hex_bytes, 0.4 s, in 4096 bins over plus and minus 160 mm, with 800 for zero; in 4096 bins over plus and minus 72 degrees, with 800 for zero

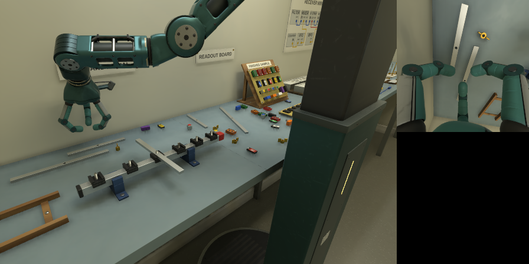R -333 285 608, -6 100 2, 37 4 -93, 32, tips 0 -24 136, 21 12 136, -21 12 136. Base. Camera 368, 0 44 90, 100 0 0

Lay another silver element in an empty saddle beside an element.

7FE7798197FA83268DC87800800800800800800800800800800800800
